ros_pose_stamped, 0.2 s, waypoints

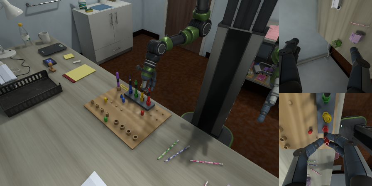R 408 -283 150, -3 2 -100, -100 2 4, 7, tips 0 -12 145, 12 11 147, -12 12 146. L 546 222 405, 86 0 -51, -51 0 -86, 126, tips 0 75 145, 12 -74 147, -12 -74 147. Base. Camera 1047 142 775, -60 -46 -65, -60 80 -1
right_pose: {position: {x: 0.4083, y: -0.2827, z: 0.1498}, orientation: {x: 0.700, y: -0.714, z: -0.018, w: 0.007}}
right_gripper: {position: 0.0067}
right_thumb: {thumb_x: 0.0000, thumb_y: -0.0121, thumb_z: 0.1453}
right_index: {index_x: 0.0115, index_y: 0.0114, index_z: 0.1469}
right_middle: {middle_x: -0.0115, middle_y: 0.0119, middle_z: 0.1464}
left_pose: {position: {x: 0.5458, y: 0.2225, z: 0.4054}, orientation: {x: -0.615, y: 0.615, z: -0.349, w: 0.349}}
left_gripper: {position: 0.1261}
left_thumb: {thumb_x: 0.0000, thumb_y: 0.0752, thumb_z: 0.1454}
left_index: {index_x: 0.0115, index_y: -0.0741, index_z: 0.1465}
left_middle: {middle_x: -0.0115, middle_y: -0.0741, middle_z: 0.1465}
base: {forward: 0.0000, left: 0.0000, turn_left: 0.000}

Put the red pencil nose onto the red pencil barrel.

right_pose: {position: {x: 0.4081, y: -0.2827, z: 0.1486}, orientation: {x: 0.702, y: -0.712, z: -0.013, w: 0.006}}
right_gripper: {position: 0.0000}
right_thumb: {thumb_x: 0.0000, thumb_y: -0.0065, thumb_z: 0.1430}
right_index: {index_x: 0.0115, index_y: 0.0061, index_z: 0.1449}
right_middle: {middle_x: -0.0115, middle_y: 0.0060, middle_z: 0.1443}
left_pose: {position: {x: 0.5457, y: 0.2224, z: 0.4056}, orientation: {x: -0.615, y: 0.615, z: -0.349, w: 0.350}}
base: {forward: 0.0002, left: 0.0000, turn_left: 0.000}
